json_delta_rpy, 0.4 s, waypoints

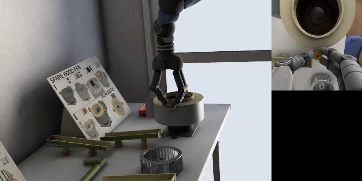R 712 -171 953, 0 0 -100, -99 -10 0, 13, tips 0 -18 176, 15 16 177, -15 18 178. Base. Camera 38 1237 1412, 48 -84 -26, -87 -48 -9

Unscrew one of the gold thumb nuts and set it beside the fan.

{"arm": {"position": {"x": -2.0, "y": 3.5, "z": 0.2}, "rotation": {"roll": 0.3, "pitch": 0.4, "yaw": 46.0}, "grip": 0.00, "thumb": {"thumb_x": 0.0, "thumb_y": 12.6, "thumb_z": -5.1}, "index": {"index_x": 0.0, "index_y": -6.3, "index_z": -2.6}, "middle": {"middle_x": 0.0, "middle_y": -7.3, "middle_z": -3.2}}, "base": {"forward": 0.0, "left": 0.1, "turn_left": 0.0}}
